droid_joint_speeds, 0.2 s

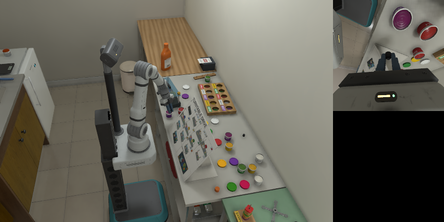R joints -53 12 131 -31 49 131, 337 223 127, 24 -33 -91, 82 57 1, 15. Torso joints 606. Base. Camera -8 -1206 1462, 16 72 -67, 98 -20 1

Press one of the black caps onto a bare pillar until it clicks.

[-0.27, -0.28, -0.27, -0.06, 0.17, -0.95, 0.93, 0.000, 0.000, 0.000, 0.00]
